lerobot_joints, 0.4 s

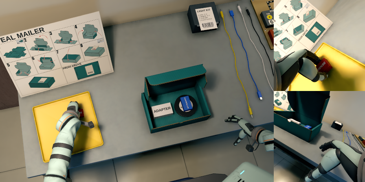R joints -2 70 -34 132 32 -44 87, 322 -228 841, 0 43 -90, 100 0 -1, 81, tips 13 -11 103, 18 89 104, 3 90 105. L joints 31 55 -34 81 61 -54 39, 550 375 817, 0 0 -100, -100 4 0, 28, tips 13 -17 104, 18 -58 105, 3 -58 106. Torso joints 285. Base. Camera 106 216 2143, 34 -8 -94, -23 -97 0
{"right_j1.pos": -2.2, "right_j2.pos": 70.0, "right_j3.pos": -34.3, "right_j4.pos": 132.4, "right_j5.pos": 32.3, "right_j6.pos": -44.3, "right_j7.pos": 87.4, "right_grip.pos": 100, "right_thumb_x.pos": 12.7, "right_thumb_y.pos": -10.8, "right_thumb_z.pos": 103.0, "right_index_x.pos": 17.8, "right_index_y.pos": 89.2, "right_index_z.pos": 104.1, "right_middle_x.pos": 3.4, "right_middle_y.pos": 89.6, "right_middle_z.pos": 105.3, "left_j1.pos": 30.9, "left_j2.pos": 55.3, "left_j3.pos": -34.3, "left_j4.pos": 81.5, "left_j5.pos": 60.6, "left_j6.pos": -53.9, "left_j7.pos": 39.1, "left_grip.pos": 35, "left_thumb_x.pos": 13.1, "left_thumb_y.pos": -17.1, "left_thumb_z.pos": 104.4, "left_index_x.pos": 17.8, "left_index_y.pos": -57.9, "left_index_z.pos": 105.3, "left_middle_x.pos": 3.3, "left_middle_y.pos": -58.3, "left_middle_z.pos": 105.5, "t1.pos": 285.3, "forward.pos": 0.0, "left.pos": 0.0, "turn_left.pos": 0.0}

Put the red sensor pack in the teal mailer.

{"right_j1.pos": -2.2, "right_j2.pos": 70.0, "right_j3.pos": -34.3, "right_j4.pos": 132.4, "right_j5.pos": 32.3, "right_j6.pos": -44.3, "right_j7.pos": 87.4, "right_grip.pos": 100, "right_thumb_x.pos": 12.7, "right_thumb_y.pos": -10.8, "right_thumb_z.pos": 103.1, "right_index_x.pos": 17.7, "right_index_y.pos": 89.5, "right_index_z.pos": 104.6, "right_middle_x.pos": 3.4, "right_middle_y.pos": 90.1, "right_middle_z.pos": 105.2, "left_j1.pos": 31.9, "left_j2.pos": 58.5, "left_j3.pos": -33.1, "left_j4.pos": 86.0, "left_j5.pos": 64.0, "left_j6.pos": -58.5, "left_j7.pos": 41.8, "left_grip.pos": 17, "left_thumb_x.pos": 13.9, "left_thumb_y.pos": -28.9, "left_thumb_z.pos": 102.1, "left_index_x.pos": 17.5, "left_index_y.pos": -50.4, "left_index_z.pos": 103.9, "left_middle_x.pos": 3.4, "left_middle_y.pos": -53.8, "left_middle_z.pos": 104.3, "t1.pos": 285.3, "forward.pos": 0.2, "left.pos": 0.0, "turn_left.pos": 0.0}
